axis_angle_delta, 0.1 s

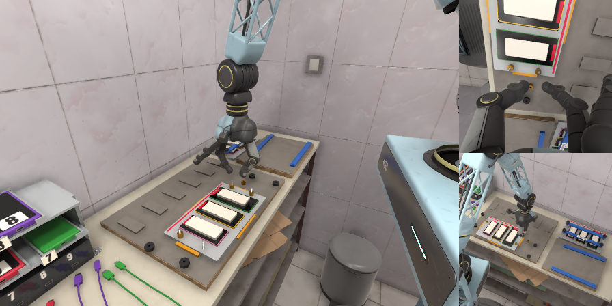R 519 -180 87, 0 0 -100, 100 -9 0, 23, tips 0 -24 176, 30 124 157, 0 22 178, -30 125 156. Camera 309 418 447, 33 -84 -43, -93 -37 1

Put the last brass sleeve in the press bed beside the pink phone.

position: -1.0 -2.4 0.0; rotation: 0.00 0.00 1.00 8.5; thumb: 0.0 0.0 0.0; index: 0.0 -0.1 0.1; middle: 0.0 0.0 0.0; ring: 0.0 0.0 0.0
